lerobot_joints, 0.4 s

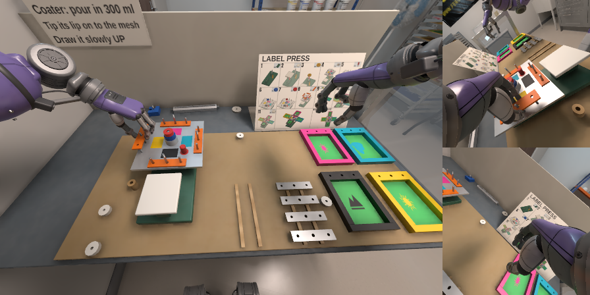R joints 68 65 -12 120 71 -91 20, 480 -302 228, -1 0 -100, 97 25 -1, 39, tips 15 20 124, 24 74 125, 6 73 125, -10 40 66. L joints 123 59 -98 87 128 -69 -71, 515 233 142, 1 -3 -100, -2 100 -3, 21, tips 16 -30 124, 24 -65 125, 6 -65 125, -10 -43 56. Torso joints 390. Base. Head -3 50. Camera 176 -3 465, 65 -3 -76, -4 -100 0
{"right_j1.pos": 67.8, "right_j2.pos": 64.7, "right_j3.pos": -11.6, "right_j4.pos": 119.9, "right_j5.pos": 71.2, "right_j6.pos": -90.8, "right_j7.pos": 20.3, "right_grip.pos": 41, "right_thumb_x.pos": 15.1, "right_thumb_y.pos": 19.6, "right_thumb_z.pos": 124.4, "right_index_x.pos": 23.5, "right_index_y.pos": 73.9, "right_index_z.pos": 125.1, "right_middle_x.pos": 6.0, "right_middle_y.pos": 73.4, "right_middle_z.pos": 125.3, "right_ring_x.pos": -10.0, "right_ring_y.pos": 40.1, "right_ring_z.pos": 66.1, "left_j1.pos": 123.0, "left_j2.pos": 59.3, "left_j3.pos": -98.4, "left_j4.pos": 86.5, "left_j5.pos": 128.1, "left_j6.pos": -68.5, "left_j7.pos": -71.0, "left_grip.pos": 21, "left_thumb_x.pos": 15.6, "left_thumb_y.pos": -29.6, "left_thumb_z.pos": 124.3, "left_index_x.pos": 23.9, "left_index_y.pos": -65.4, "left_index_z.pos": 125.3, "left_middle_x.pos": 6.2, "left_middle_y.pos": -65.1, "left_middle_z.pos": 125.3, "left_ring_x.pos": -9.9, "left_ring_y.pos": -43.4, "left_ring_z.pos": 55.9, "t1.pos": 389.8, "forward.pos": 0.0, "left.pos": 0.0, "turn_left.pos": 0.0, "pan.pos": -2.5, "tilt.pos": 49.7}

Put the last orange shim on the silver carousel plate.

{"right_j1.pos": 67.9, "right_j2.pos": 64.6, "right_j3.pos": -11.7, "right_j4.pos": 119.8, "right_j5.pos": 71.2, "right_j6.pos": -90.8, "right_j7.pos": 20.3, "right_grip.pos": 41, "right_thumb_x.pos": 15.2, "right_thumb_y.pos": 19.4, "right_thumb_z.pos": 124.4, "right_index_x.pos": 23.8, "right_index_y.pos": 73.2, "right_index_z.pos": 125.3, "right_middle_x.pos": 6.0, "right_middle_y.pos": 73.6, "right_middle_z.pos": 125.4, "right_ring_x.pos": -10.0, "right_ring_y.pos": 40.4, "right_ring_z.pos": 66.5, "left_j1.pos": 122.2, "left_j2.pos": 59.6, "left_j3.pos": -97.9, "left_j4.pos": 86.6, "left_j5.pos": 128.3, "left_j6.pos": -68.1, "left_j7.pos": -72.8, "left_grip.pos": 6, "left_thumb_x.pos": 17.3, "left_thumb_y.pos": -50.9, "left_thumb_z.pos": 117.6, "left_index_x.pos": 22.2, "left_index_y.pos": -55.3, "left_index_z.pos": 122.4, "left_middle_x.pos": 5.6, "left_middle_y.pos": -53.4, "left_middle_z.pos": 120.5, "left_ring_x.pos": -9.9, "left_ring_y.pos": -43.5, "left_ring_z.pos": 55.9, "t1.pos": 389.7, "forward.pos": -0.1, "left.pos": -0.2, "turn_left.pos": 0.0, "pan.pos": -2.6, "tilt.pos": 49.7}
